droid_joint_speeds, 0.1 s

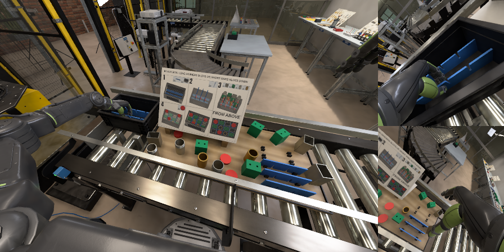R joints 138 64 -90 108 -82 98 -136, 404 -292 436, 0 0 -100, 100 0 0, 96, tips 15 -12 123, 21 106 124, 4 106 125, -13 107 122, -28 104 102. L joints 76 62 -92 60 106 -36 -20, 596 479 39, 4 -2 -100, -98 18 -5, 6, tips 15 -35 124, 24 -56 125, 6 -56 125, -10 -43 56, -22 -42 51. Torso joints 463. Base. Head 10 47. Camera 101 15 559, 67 12 -73, 17 -98 0

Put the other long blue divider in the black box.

[0.00, 0.00, 0.00, 0.00, 0.00, 0.00, 0.00, 0.00, 0.000, 0.000, 0.000, 0.000, 0.000, 0.000, 0.000, 0.000, 0.000, 0.000, 0.000, 0.000, 0.000, 0.000, 0.000, 0.00, 0.00, 0.00, 0.00, 0.00, 0.00, 0.00, 0.80, -0.001, -0.029, -0.001, 0.000, 0.000, 0.000, 0.000, 0.000, 0.000, 0.010, 0.010, 0.010, -0.010, -0.010, 0.010, 0.000, 0.000, 0.000, 0.00, 0.00, 0.00]
